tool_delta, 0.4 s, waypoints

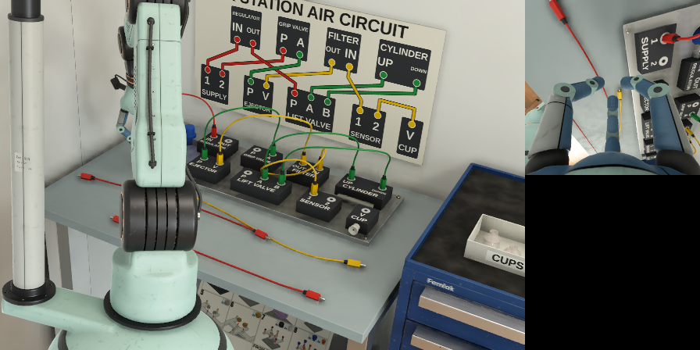R -233 816 1589, 2 99 11, 95 -5 31, 28, tips 0 -22 147, 19 11 147, -19 11 147. Base. Camera 934, 3 49 87, 100 -6 0

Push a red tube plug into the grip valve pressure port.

R503461515548508525499t500499499i500500500m500501500 B500500500
